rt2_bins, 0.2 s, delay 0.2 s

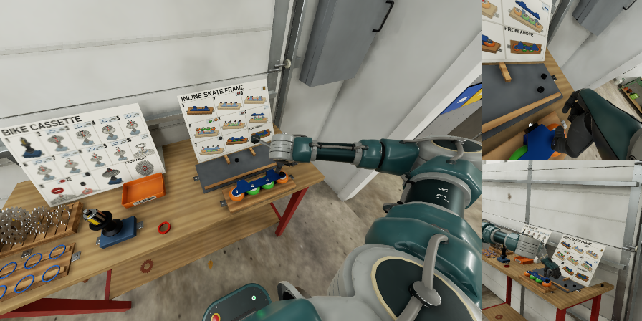R 451 -352 66, 0 -1 -100, 53 -85 1, 16, tips 17 25 106, 17 68 108, 6 43 74, -10 40 66, -22 40 60. Base. Head -23 48. Camera 125 -35 575, 62 -26 -74, -39 -92 0

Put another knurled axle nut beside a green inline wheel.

0 149 119 128 128 127 177 213 128 128 128 128 128 128 128 128 128 128 128 128 128 128 128 128 128 128 128 128
